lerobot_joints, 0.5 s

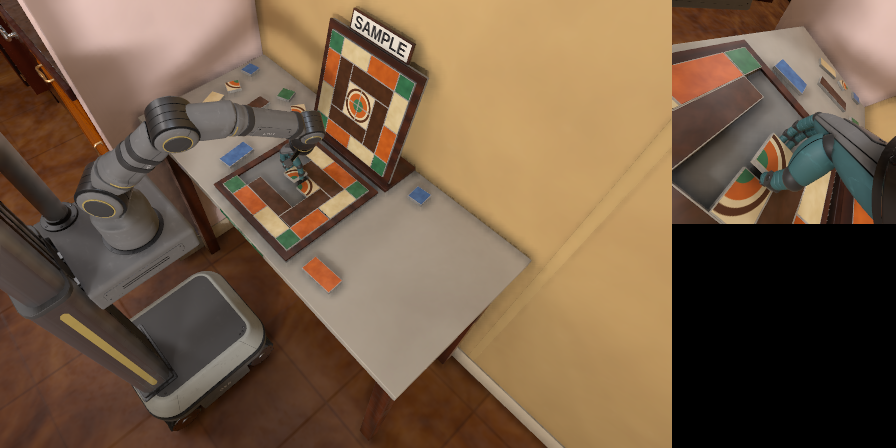R joints 41 42 25 83 8 67 -115, 482 -126 44, 1 -20 -98, 1 98 -20, 43, tips 13 11 105, 18 66 105, 3 66 106. Torso joints 505. Base. Camera 25 -777 960, 38 40 -83, 73 -68 1
{"j1.pos": 41.2, "j2.pos": 41.9, "j3.pos": 24.5, "j4.pos": 82.6, "j5.pos": 8.3, "j6.pos": 67.2, "j7.pos": -114.6, "grip.pos": 53, "thumb_x.pos": 13.2, "thumb_y.pos": 10.8, "thumb_z.pos": 104.7, "index_x.pos": 18.0, "index_y.pos": 66.0, "index_z.pos": 105.5, "middle_x.pos": 3.4, "middle_y.pos": 66.2, "middle_z.pos": 105.8, "t1.pos": 504.7, "forward.pos": 0.0, "left.pos": 0.0, "turn_left.pos": 0.0}

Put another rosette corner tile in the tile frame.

{"j1.pos": 41.0, "j2.pos": 43.7, "j3.pos": 24.4, "j4.pos": 82.9, "j5.pos": 8.0, "j6.pos": 65.0, "j7.pos": -115.6, "grip.pos": 35, "thumb_x.pos": 15.0, "thumb_y.pos": 24.9, "thumb_z.pos": 102.7, "index_x.pos": 17.7, "index_y.pos": 56.4, "index_z.pos": 104.3, "middle_x.pos": 3.5, "middle_y.pos": 59.7, "middle_z.pos": 104.6, "t1.pos": 504.8, "forward.pos": 0.2, "left.pos": 0.0, "turn_left.pos": 0.0}
